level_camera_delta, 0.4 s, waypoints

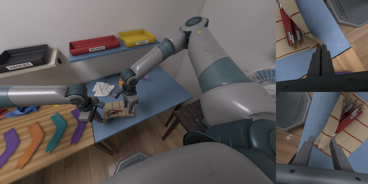R -67 541 314, -11 99 -7, -58 -1 81, 43. L -237 555 242, 6 100 0, -1 0 -100, 2. Base. Head -23 49. Camera 649, 0 76 65, 100 0 0

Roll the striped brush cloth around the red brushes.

R478497487495515507500 L497488503500494497498
